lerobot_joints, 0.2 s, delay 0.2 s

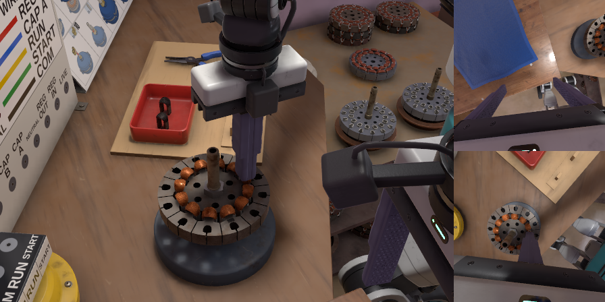R joints 127 12 -117 84 -51 79 -43, 463 -40 899, 1 1 -100, -98 -22 -1, 0. L joints -26 134 49 97 130 -97 38, 403 285 1008, 0 0 -100, 0 -100 0, 128. Torso joints 196. Camera 584 450 1401, -14 -72 -68, -98 19 0
{"right_j1.pos": 127.3, "right_j2.pos": 12.4, "right_j3.pos": -116.7, "right_j4.pos": 84.3, "right_j5.pos": -51.4, "right_j6.pos": 79.0, "right_j7.pos": -43.3, "right_grip.pos": 0, "left_j1.pos": -26.2, "left_j2.pos": 133.9, "left_j3.pos": 48.9, "left_j4.pos": 97.1, "left_j5.pos": 130.2, "left_j6.pos": -96.8, "left_j7.pos": 37.8, "left_grip.pos": 100, "t1.pos": 195.5}

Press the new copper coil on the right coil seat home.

{"right_j1.pos": 127.0, "right_j2.pos": 12.2, "right_j3.pos": -116.3, "right_j4.pos": 83.6, "right_j5.pos": -51.1, "right_j6.pos": 80.0, "right_j7.pos": -43.7, "right_grip.pos": 0, "left_j1.pos": -26.1, "left_j2.pos": 134.0, "left_j3.pos": 48.9, "left_j4.pos": 96.8, "left_j5.pos": 130.4, "left_j6.pos": -97.0, "left_j7.pos": 37.6, "left_grip.pos": 100, "t1.pos": 194.3}
